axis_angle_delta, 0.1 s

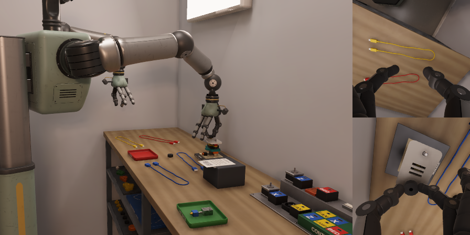R 685 -196 109, 0 0 -100, -100 -3 0, 19, tips 0 -20 145, 23 81 144, 0 17 146, -23 86 142. L 503 305 210, 0 -1 -100, 0 100 -1, 39, tips 0 29 145, 23 -102 129, 0 -28 146, -23 -103 129. Base. Camera -393 -1235 431, 63 76 -16, 77 -64 2

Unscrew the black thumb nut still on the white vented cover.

right position: -0.1 0.2 0.0; rotation: 0.00 0.00 1.00 28.0; gripper: 0.5; thumb: 0.0 1.1 -0.4; index: 0.0 -0.2 0.1; middle: 0.0 -1.4 -0.5; ring: 0.0 0.1 0.0
left position: 0.0 0.1 0.0; gripper: 4.0; thumb: 0.0 0.1 0.0; index: 0.0 0.0 0.0; middle: 0.0 0.0 0.0; ring: 0.0 0.0 0.0
base: 0.0 0.0 0.0
